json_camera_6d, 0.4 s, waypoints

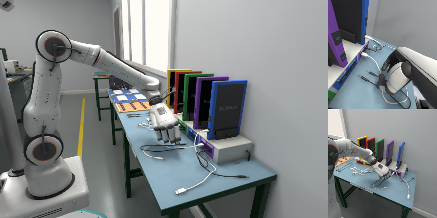R 50 155 862, 23 90 38, 30 30 -91, 4, tips 24 48 155, 25 85 157, 9 62 105, -14 57 94, -30 55 84. Base. Camera 452, 2 -95 -30
{"arm": {"position": [0.050, 0.155, 0.862], "rotation": [0.926, -0.322, 0.196, 0.297, 0.302, -0.906], "gripper": 0.004, "thumb": [0.024, 0.048, 0.155], "index": [0.025, 0.085, 0.157], "middle": [0.009, 0.062, 0.105], "ring": [-0.014, 0.057, 0.094], "little": [-0.030, 0.055, 0.084]}, "base": [0.000, 0.000, 0.000]}

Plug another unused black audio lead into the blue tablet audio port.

{"arm": {"position": [0.067, 0.176, 0.874], "rotation": [0.932, -0.316, 0.176, 0.274, 0.303, -0.913], "gripper": 0.004, "thumb": [0.025, 0.049, 0.155], "index": [0.025, 0.085, 0.156], "middle": [0.009, 0.062, 0.105], "ring": [-0.014, 0.057, 0.094], "little": [-0.030, 0.056, 0.084]}, "base": [0.000, 0.000, 0.000]}
